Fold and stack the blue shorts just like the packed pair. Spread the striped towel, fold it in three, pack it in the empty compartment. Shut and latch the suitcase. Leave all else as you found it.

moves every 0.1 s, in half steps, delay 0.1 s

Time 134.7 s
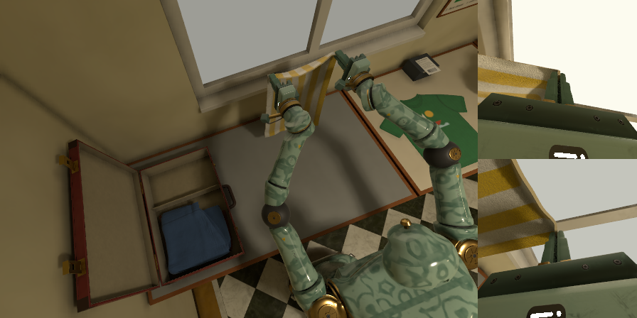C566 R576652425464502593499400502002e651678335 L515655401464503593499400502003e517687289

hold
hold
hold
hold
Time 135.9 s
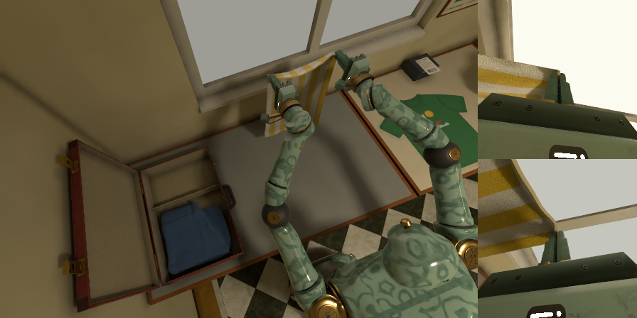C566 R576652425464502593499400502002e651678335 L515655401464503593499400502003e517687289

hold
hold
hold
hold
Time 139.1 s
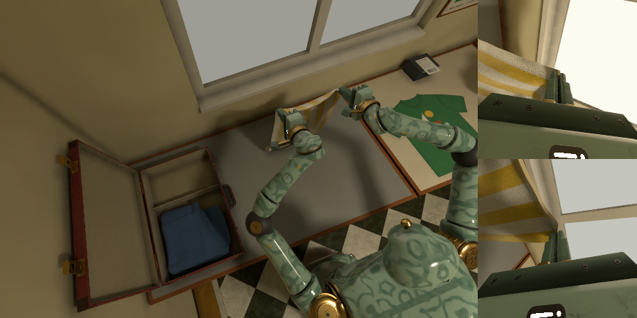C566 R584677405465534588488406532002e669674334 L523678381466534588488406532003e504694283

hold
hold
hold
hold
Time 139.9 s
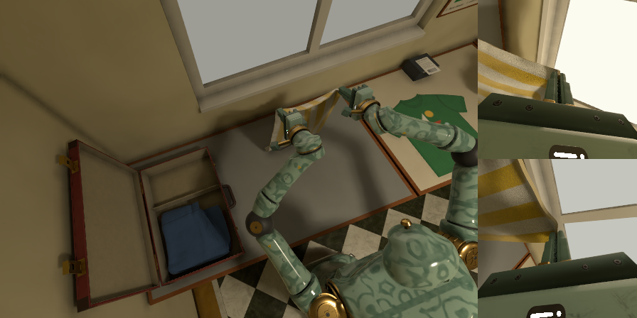C566 R584677405465534588488406532002e669674334 L523678381466534588488406532003e504694283

hold
hold
hold
hold
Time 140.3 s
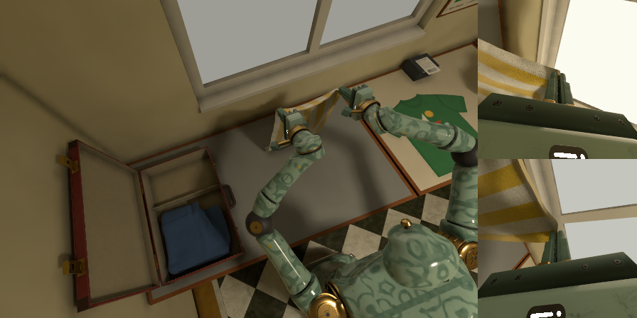C566 R584677405465534588488406532002e669674334 L523678381466534588488406532003e504694283

hold
hold
hold
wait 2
R504506489496500499500 L504506489496500499500
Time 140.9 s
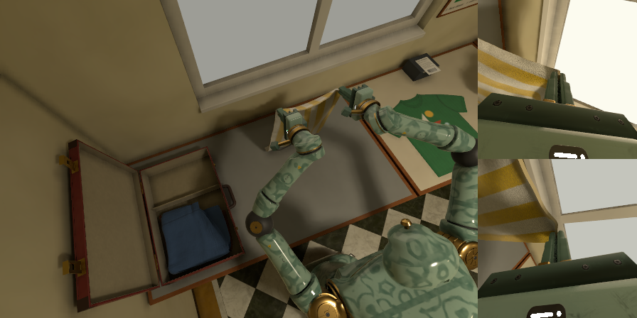C566 R584677405465534588488406532002e669674334 L523678381466534588488406532003e504694283

R509516478493500495500 L509514478491500496500
R515526467488502493500 L513526466487500495500
R518534458483502494500 L517534457485500494500
R520542448481500493500 L519542450481500493500e482498485
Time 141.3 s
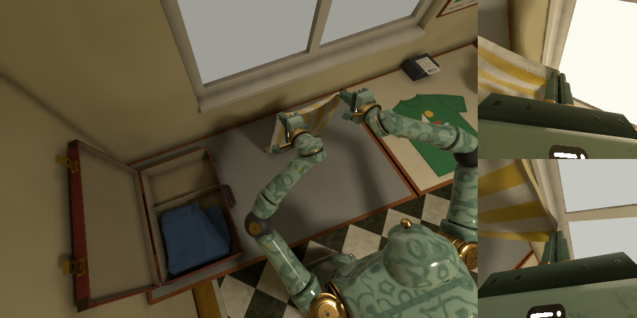C566 R586680401467538586486408536002e671673333 L525681377467539586486408536003e503695282

R522548444479500492500 L521546446479498492500
R524550443478500489500 L522548442478498491500
R524550443478500489500 L522550442478500491500
R522550444478500491500 L522550442478500491500
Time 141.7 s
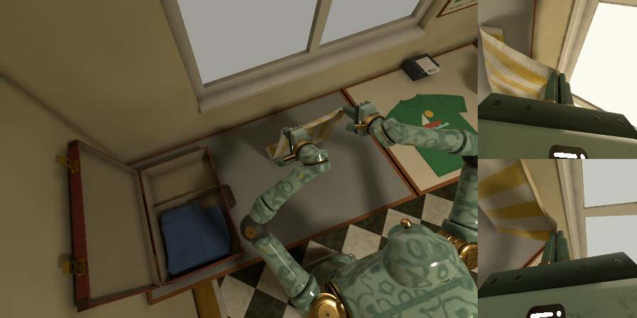C566 R590690390469552580481414548002e676673332 L529690366469552580481414548003e499695279

R524552445479500492500 L522552444478500491500
R524552445479500492500 L522552444478500491500
R524552445479502492500 L522550444479500492500
R522552444479502492500 L522552444479500492500
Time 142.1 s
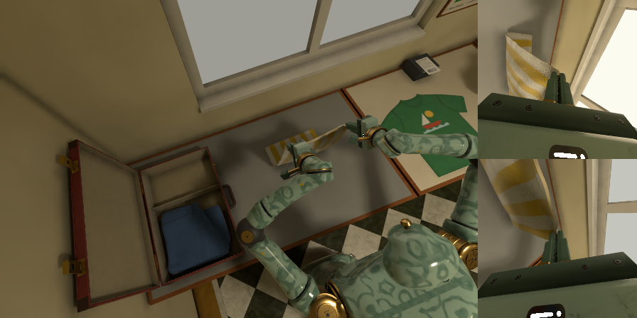C566 R595701378472565571476424560002e681673331 L533701354473565571476424560003e496694275

R522552444480500490500e514500497 L522552444477500493500
R523554447478500491500e511502498 L522554444477500493500
R523552447478500491500 L521552446478500491500
R521554446479500492500 L521554446478500491500
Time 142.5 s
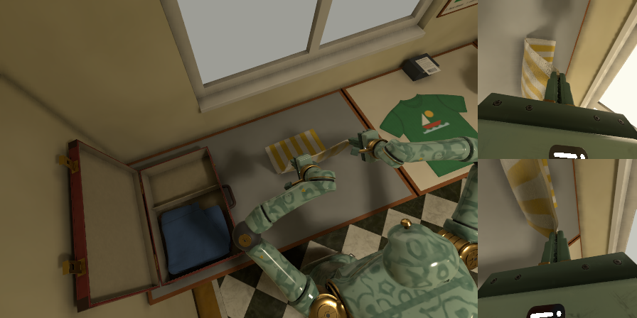C566 R599713367477576561473435571002e683674331 L538713343476576561472435571003e494693272

R521554446479500492500 L521556446479500492500
R523554447479500492500 L521554446479500492500
R521554446480500490500 L520554448478500491500
R520554448478500491500 L520554448478500491500
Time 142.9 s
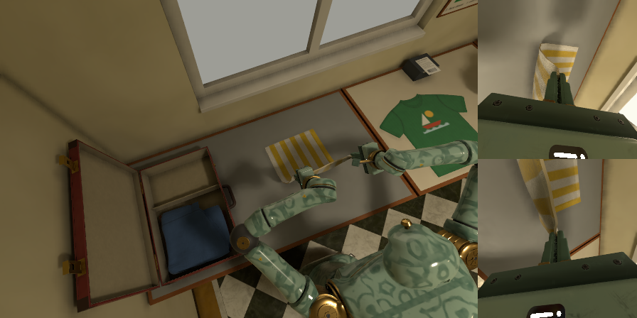C566 R603725356481585549469447579002e685677332 L543725331481585549469447579003e492693270

R520554448478500491500 L520556448479500492500
R523554447479500492500 L520556448479500492500
R523554447481500493500 L520556448479500492500
R520556448479500492500 L521554446479500492500e495526502
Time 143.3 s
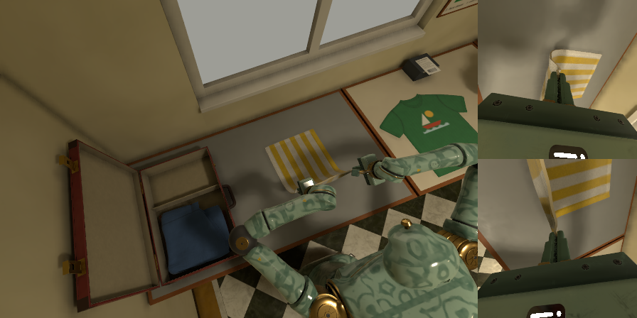C566 R608737344486592536466462586002e686681334 L547737321486592536466462586003e490696269

R520556448479500492500 L520554448479500492500
R520554448479500492500 L519554450479500492500
R521554450481500493500 L519554450481500493500
R521554450481500493500 L521554450483500494500
